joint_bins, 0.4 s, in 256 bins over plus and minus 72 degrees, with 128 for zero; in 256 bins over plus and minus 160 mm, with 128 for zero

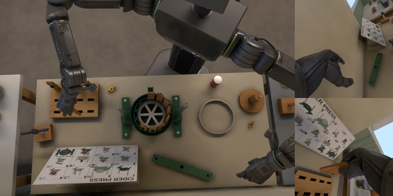R joints 111 61 -118 110 60 -57 45, 553 -286 1021, 4 -22 -97, 98 20 -1, 7, tips 14 33 103, 19 53 104, 3 51 102, -8 33 56, -18 33 50. L joints 126 98 -104 116 96 -68 1, 432 399 1142, 10 -4 -99, -93 34 -11, 32, tips 13 -9 104, 13 -70 106, 5 -36 62, -9 -34 56, -18 -32 50. Torso joints 748. Base. Camera 550 77 2048, -18 -11 -98, -50 87 0

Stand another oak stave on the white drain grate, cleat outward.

136 90 127 129 139 103 177 0 128 128 128 128 128 128 128 128 128 128 128 128 128 128 128 128 128 128 128 128 128 128 102 128 128 128 128 128 128 128 128 128 128 128 128 128 128 128 128 128 128 128
